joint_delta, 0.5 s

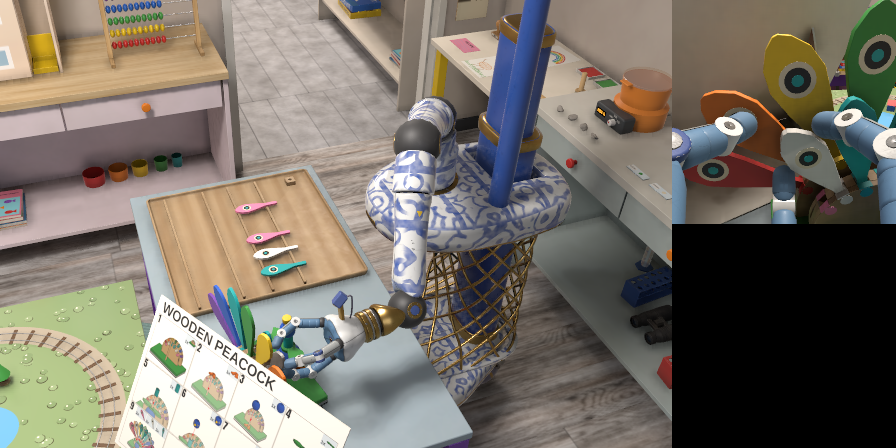R joints -54 63 8 77 -122 67 -93, 594 505 147, 99 11 -7, 6 -82 -57, 45, tips 0 -30 146, 27 16 147, -26 15 147. Torso joints 480. Base. Camera 835 1339 1140, -29 -73 -62, -94 35 2

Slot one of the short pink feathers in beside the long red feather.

R495510560364722543283501t500501500i500500500m501500500 B500500500
